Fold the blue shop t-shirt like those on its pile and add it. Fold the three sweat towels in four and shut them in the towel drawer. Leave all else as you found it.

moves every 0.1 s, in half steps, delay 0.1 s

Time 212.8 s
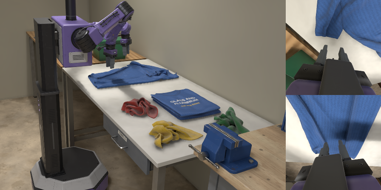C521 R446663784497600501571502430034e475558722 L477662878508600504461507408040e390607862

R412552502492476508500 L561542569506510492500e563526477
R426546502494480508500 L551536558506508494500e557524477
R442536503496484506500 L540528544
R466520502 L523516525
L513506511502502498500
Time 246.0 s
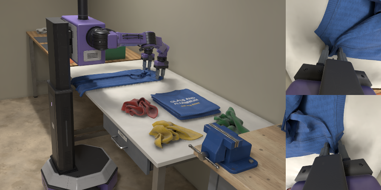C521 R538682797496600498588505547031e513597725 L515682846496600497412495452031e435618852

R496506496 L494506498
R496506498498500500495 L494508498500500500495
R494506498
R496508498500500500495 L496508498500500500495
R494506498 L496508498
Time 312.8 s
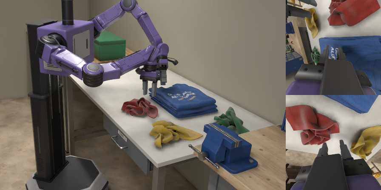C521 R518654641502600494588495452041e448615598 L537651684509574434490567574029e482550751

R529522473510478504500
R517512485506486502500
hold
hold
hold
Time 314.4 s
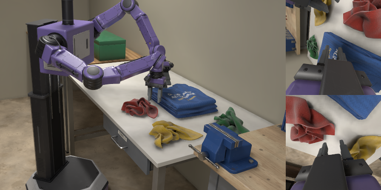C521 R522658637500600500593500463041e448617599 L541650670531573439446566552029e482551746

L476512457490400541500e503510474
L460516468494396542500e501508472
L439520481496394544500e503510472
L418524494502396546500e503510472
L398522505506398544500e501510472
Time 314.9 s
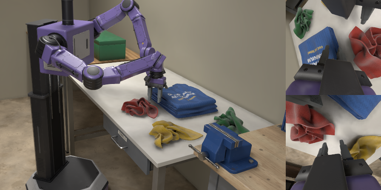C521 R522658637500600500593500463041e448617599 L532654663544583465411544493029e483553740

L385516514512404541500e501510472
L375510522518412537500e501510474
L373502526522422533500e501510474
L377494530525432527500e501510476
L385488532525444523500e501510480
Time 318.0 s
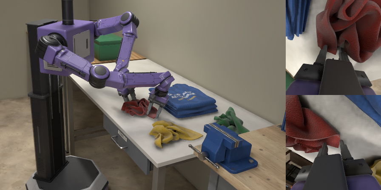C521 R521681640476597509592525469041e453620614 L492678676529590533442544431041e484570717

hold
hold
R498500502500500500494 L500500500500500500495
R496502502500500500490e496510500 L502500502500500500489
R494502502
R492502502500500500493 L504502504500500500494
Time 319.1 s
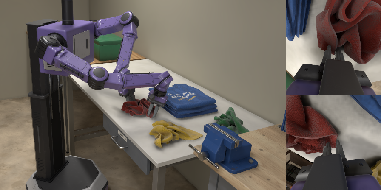C521 R520681641476597509592525469012e452622613 L493679677529590533441544432011e484570718

R494500502500500500496 L504500504500500500497
R494502502 L504500504
R494502502500498500493 L504500504
R492502502 L502502504
R494500502 L502502504
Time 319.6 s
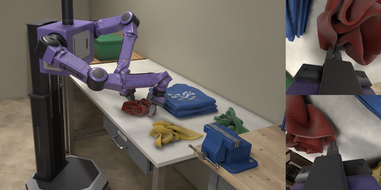C521 R518681641476597509592526469000e451623612 L494679677529590533441543432008e484570719

R496500502
hold
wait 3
R502490500
R504480500
R506468498500502500500
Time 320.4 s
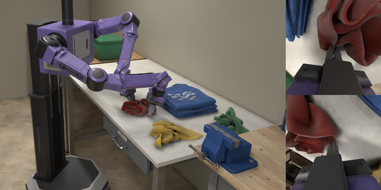C521 R518681642476597509592526470000e451623611 L494679678529590533441543432008e484570719

R508460498498502500515
R510454496498502494500e501488488
R510454496495500488525
R510454496493500482500
R510456496491500480509
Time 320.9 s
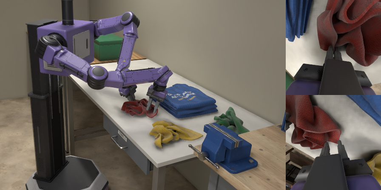C521 R520672641480598507592522468033e451620608 L494679678529590533441543432008e484570719

R508462496493500482500
R506470498495500486500
R504482500498500492500
R502492500498500496500
hold
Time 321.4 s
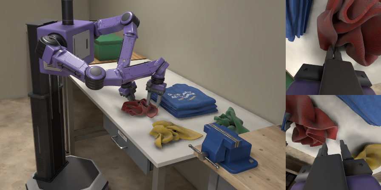C521 R521666640490599503594510468042e450619604 L494679678529590533441543432008e484570719

R500500500
hold
hold
R498510502500508500500
R498522504500516500500e494516504
R496538508500526498500
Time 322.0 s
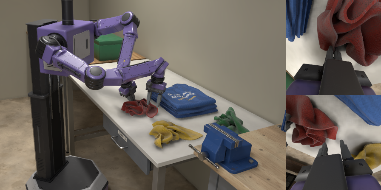C521 R521667640491600503593510465042e450619604 L494679678529590533441543432008e484570719

R497548512500532498497
R497554512500536498500
R497554512500536498500
R496546510500532498500e490524504
R496536508500524498500
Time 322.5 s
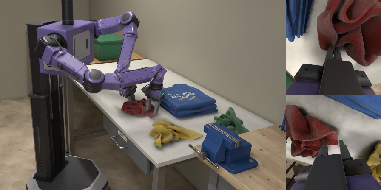C521 R520677643493600505582509443039e448624605 L494679678529590533441543432008e484570719

R498520504
R500510502500506500500
hold
R500500500
hold
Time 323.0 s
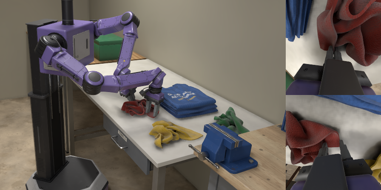C521 R520680643493600505578509438039e448626605 L494679678529590533441543432008e484570719

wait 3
R500506500
R500512500
R498516502
R498512502
R498510502
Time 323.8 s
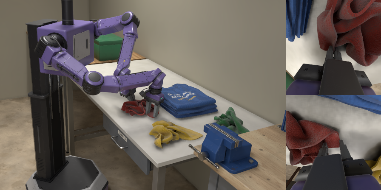C521 R520681643493600505578509439039e447626605 L494679678529590533441543432008e484570719

hold
hold
R500506500
hold
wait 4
R500504500502500500496
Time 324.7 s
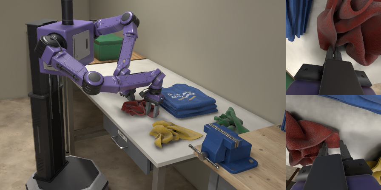C521 R520682643493600505578508439039e447626605 L494679678529590533441544432008e484570719

R498504502
R496504502500500500496
R496506502
R496506502500500502495
R496504502
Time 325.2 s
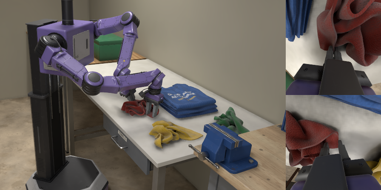C521 R520682644494600505579508439027e447626605 L494679678529590533441544432008e484570719

R496504502500500502496
R496506502
R496506502500500500496
R494504502
R494504502500500500496
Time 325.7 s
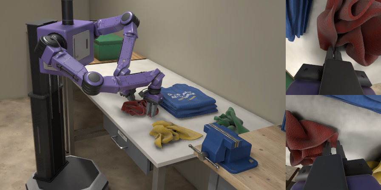C521 R519682644494600505579508439020e447626605 L494679678529590533441544432008e484570719

R494506502
R496506502500500502495
R496504504
R496506504500500502497
R494506504
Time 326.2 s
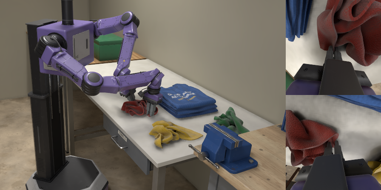C521 R518682645493600505579509439008e447626604 L494679678529590533441544432008e484570719

R494506502500500500497
R494504502
R496506502
R496506504
R494506504
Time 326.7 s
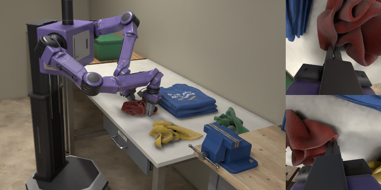C521 R518682645494600505579508439005e446626604 L494679678529590533441544432008e484570719

R494506504500500502490
R496506502
hold
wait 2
R500488498500500500500 L502486500496502506500
R500470496500498500500 L500470500492506510500
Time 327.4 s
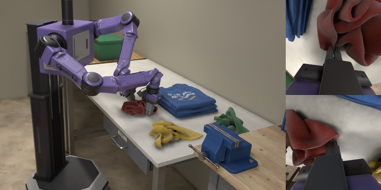C521 R517682646493600505579509439004e446626604 L494679678529590533441543432008e485570719

R500446494498496500500 L502448502489508515500e515468561
R500428494498496498500 L500434504485510517495e518468575
R498420494498494498500e507468484 L500426506485512519500e516468587
R496416494498494498500e507466484 L500424508485516521500
R492418494498492498500e505466482 L502424510489522519500
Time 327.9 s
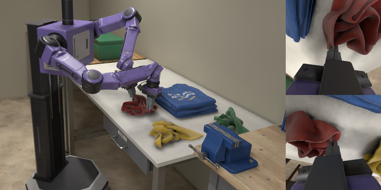C521 R517670645494600504580507441004e447621600 L494667678520595522433530433005e488564734

R490418494498490498500e505460480 L505424512491526514500
R486418495498490498500e501462478 L509422516494530510500
R482420495498488498500e501460478 L509422518494532510500
R478420495498488498500e499458476 L511422521494534510500
R476420495498488496500e497456474 L511424521494534510500
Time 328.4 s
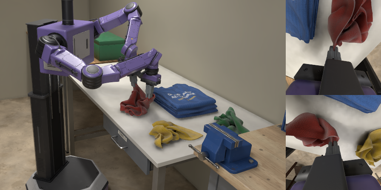C521 R514653643496600502584504446004e448613595 L495651681514598513418519446003e487559750

R474420495498488496500e497452474 L511424523496534510500
R472420497498490498500e495452476 L513424523496532510500
R472420495498490498500e495450478 L513422523496532510500
R472420495498490498500e495448480 L513424523494532510500
R474422495500488498500e493446480 L515422523496532508500
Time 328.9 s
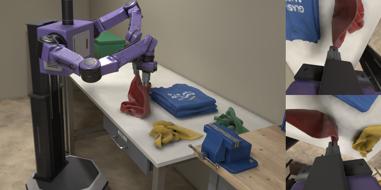C521 R509636642499600501588501453004e447603590 L498635686509599507406511467003e485557764

R474422495500488498500e493450484 L515424521496532506500
R474420497500490500500 L517422521498530506500
R474420495500490500500 L517422519498530506500
R472422495500490500500e485426485 L519422521500530506500
R472422495500490500500e483428487 L519422521500530504500
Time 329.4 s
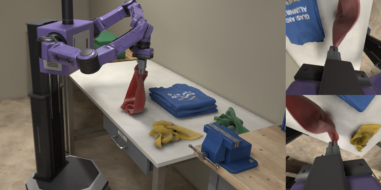C521 R503619642500600500592500460004e445591587 L501619690505600502401506488003e482555772

R472422495500492500500e484430491 L521422521498530504500
R472420495500492502500 L521422521498530504500
R472420495500492500500 L523422521498530504500
R472422495500490500500e476430497 L523424521500530504500e492492506
R472422495500490500500e474432499 L523424519500528504500e494492500
